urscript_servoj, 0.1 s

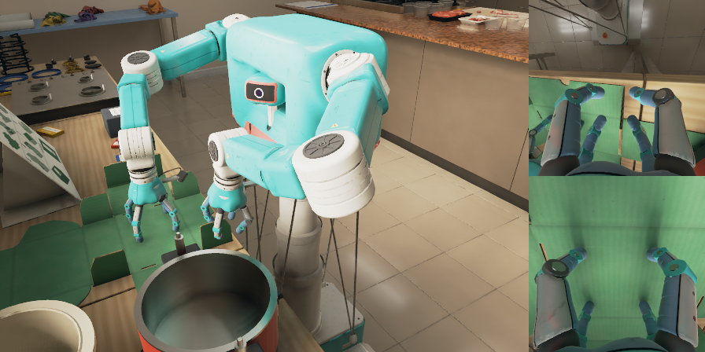R joints 84 11 -87 72 86 -75 33, 437 36 14, 0 0 -100, 72 70 0, 105, tips 0 -60 123, 59 0 123, 0 59 123, -60 0 123. L joints 67 64 -82 137 70 -66 43, 304 178 49, 5 -20 -98, -69 70 -18, 50, tips 0 32 123, 31 0 123, 0 -31 123, -31 0 123. Torso joints 482. Base. Camera 563 896 607, -39 -77 -50, -88 47 -4
servoj([1.4622, 0.1983, -1.5115, 1.2544, 1.4990, -1.3034, 0.5780]) # right
rq_move(42) # right
set_thumb([0.000, -0.060, 0.123]) # right
set_index([0.059, 0.000, 0.123]) # right
set_middle([0.000, 0.059, 0.123]) # right
set_ring([-0.060, 0.000, 0.123]) # right
servoj([1.1689, 1.1086, -1.4230, 2.3843, 1.2276, -1.1605, 0.7488]) # left
rq_move(154) # left
set_thumb([0.000, 0.032, 0.123]) # left
set_index([0.031, 0.000, 0.123]) # left
set_middle([0.000, -0.031, 0.123]) # left
set_ring([-0.031, 0.000, 0.123]) # left
set_torso([0.482])
set_base([0.000, 0.000, 0.0000])

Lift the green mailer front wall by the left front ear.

servoj([1.4425, 0.1897, -1.5278, 1.2426, 1.4814, -1.2797, 0.5781]) # right
rq_move(43) # right
set_thumb([0.000, -0.059, 0.124]) # right
set_index([0.060, 0.000, 0.123]) # right
set_ring([-0.057, 0.000, 0.124]) # right
servoj([1.1702, 1.1099, -1.4220, 2.3787, 1.2346, -1.1585, 0.7418]) # left
rq_move(158) # left
set_thumb([0.000, 0.030, 0.123]) # left
set_index([0.029, 0.000, 0.123]) # left
set_middle([0.000, -0.029, 0.123]) # left
set_ring([-0.029, 0.000, 0.123]) # left
set_base([0.000, 0.000, 0.0001])
